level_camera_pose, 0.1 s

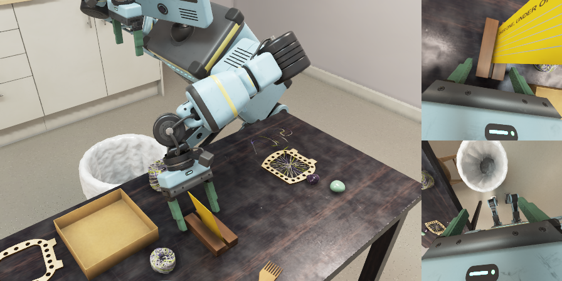R -235 387 1039, 0 100 0, -62 0 78, 110. L -25 620 594, 31 87 -39, -79 0 -62, 82. Camera 644, 0 57 82, 100 0 0
R441597510500600500438500578110 L494655399531587461421500438082

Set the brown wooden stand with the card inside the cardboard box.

L494656398531587461421500438082
